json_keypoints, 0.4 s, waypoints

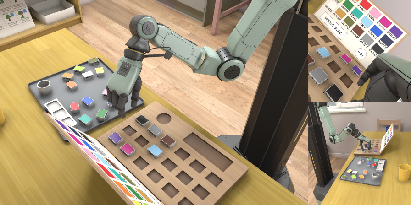R 605 -70 943, 1 0 -100, 88 48 1, 22, tips 19 28 149, 20 85 150, 8 52 89, -13 48 80. Base. Camera 865 564 1607, -36 -64 -68, -87 49 0
{"arm": {"points": [604.3, -70.5, 1062.8, 587.0, -80.2, 942.6, 623.6, -60.1, 943.0], "thumb": [19.4, 27.7, 148.8], "index": [19.8, 84.9, 150.4], "middle": [8.1, 52.4, 89.5], "ring": [-13.2, 48.5, 80.2]}, "base": [0.0, 0.0, 0.000]}

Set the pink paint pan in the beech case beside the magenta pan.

{"arm": {"points": [610.9, -227.8, 1048.6, 595.8, -241.9, 928.5, 625.8, -212.8, 928.6], "thumb": [19.2, 27.6, 148.8], "index": [19.6, 84.4, 150.3], "middle": [7.9, 52.8, 89.5], "ring": [-13.2, 47.8, 79.8]}}
